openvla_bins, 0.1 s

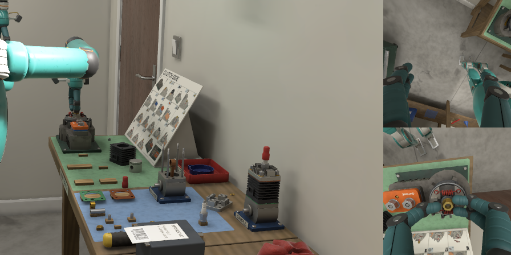R -417 -55 2065, -5 97 22, -28 -23 93, 19, tips 0 -19 130, 12 17 130, -12 18 130. L -714 -292 2152, -6 97 22, 63 21 -75, 126, tips 0 75 145, 12 -74 147, -12 -74 147. Base. Camera 544, 6 -97 -22

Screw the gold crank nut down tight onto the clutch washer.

128 128 128 131 85 118 39 128 128 128 128 128 128 128 128 128 128 128 128 128 128 128 255 128 128 128 128 128 128 128 128 128 128 128 128
